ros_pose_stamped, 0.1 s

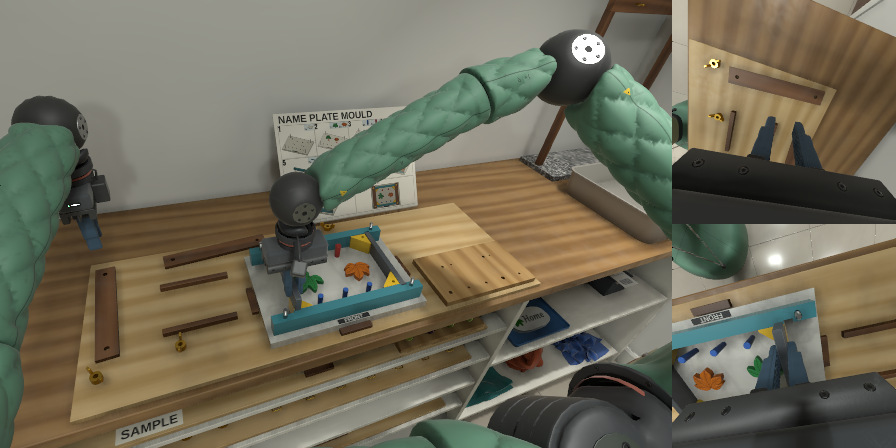R 516 422 95, 0 0 -100, -3 100 0, 11. L 655 755 180, 0 0 -100, 99 12 0, 25. Camera 26 570 647, 73 -33 -60, -35 -93 9
right_pose: {position: {x: 0.5163, y: 0.4221, z: 0.0948}, orientation: {x: 0.013, y: -1.000, z: -0.001, w: 0.001}}
right_gripper: {position: 0.0114}
left_pose: {position: {x: 0.6545, y: 0.7552, z: 0.1798}, orientation: {x: 0.664, y: 0.747, z: -0.002, w: 0.000}}
left_gripper: {position: 0.0249}

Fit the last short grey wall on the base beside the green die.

right_pose: {position: {x: 0.5163, y: 0.4213, z: 0.0939}, orientation: {x: 0.012, y: -1.000, z: -0.001, w: 0.002}}
right_gripper: {position: 0.0263}
left_pose: {position: {x: 0.6545, y: 0.7550, z: 0.1800}, orientation: {x: 0.665, y: 0.747, z: -0.002, w: 0.000}}
